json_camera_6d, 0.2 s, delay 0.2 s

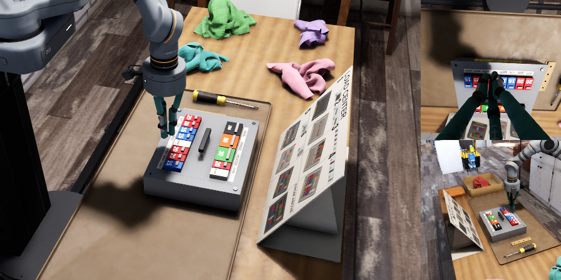R -110 -23 1371, -2 76 65, -53 -56 64, 9. Base. Camera 1837, 3 -76 -65
{"arm": {"position": [-0.110, -0.023, 1.371], "rotation": [-0.849, 0.324, -0.416, -0.527, -0.558, 0.641], "gripper": 0.009}, "base": [0.000, 0.000, 0.000]}

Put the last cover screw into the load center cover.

{"arm": {"position": [-0.134, 0.021, 1.322], "rotation": [-0.531, 0.532, -0.659, -0.847, -0.361, 0.391], "gripper": 0.006}, "base": [0.000, 0.000, 0.000]}
